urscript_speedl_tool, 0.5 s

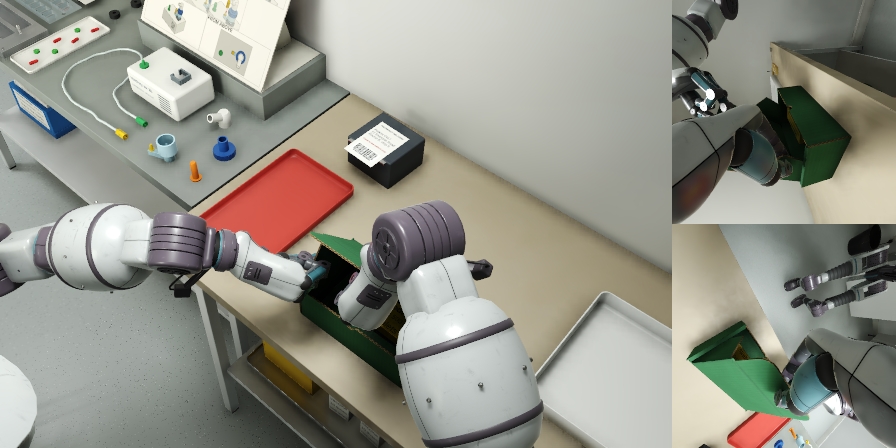R 44 857 630, -6 59 80, -48 69 -54, 2, tips 22 41 153, 25 71 155, 9 54 92. L -29 964 736, 58 49 65, -75 1 66, 0, tips 22 -49 153, 25 -65 155, 9 -55 78. Base. Camera 1083, 0 76 65, 100 0 0

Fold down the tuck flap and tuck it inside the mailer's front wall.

speedl(in_tool([0.002, 0.007, 0.001, 0.07, 0.00, -0.05]), a=5) # right
rq_move(255) # right
set_thumb([0.003, 0.041, -0.013]) # right
set_index([0.006, -0.043, -0.018]) # right
set_middle([0.000, -0.002, -0.008]) # right
speedl(in_tool([0.000, 0.000, 0.000, 0.00, 0.00, 0.00]), a=5) # left
rq_move(255) # left
set_thumb([0.000, 0.000, 0.000]) # left
set_index([0.000, 0.000, 0.000]) # left
set_middle([0.000, 0.000, 0.000]) # left
set_base([0.000, 0.000, 0.000])
